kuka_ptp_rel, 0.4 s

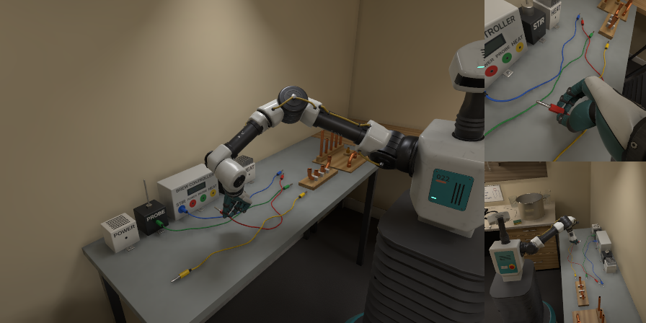R joints -28 123 79 -74 81 -2, 388 -563 85, 25 -30 -92, -97 -13 -22, 8, tips 14 32 124, 24 55 126, 6 54 125, -10 43 55, -22 42 51. Torso joints 227. Base. Camera 960 99 661, -64 -65 -40, -70 71 -4

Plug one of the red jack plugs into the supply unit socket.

PTP_REL {A1 0.13, A2 -0.02, A3 0.14, A4 -0.08, A5 0.07, A6 0.11}
GRIP(0.0)
SET_base({forward 59.6, left -19.6, turn_left -0.13})
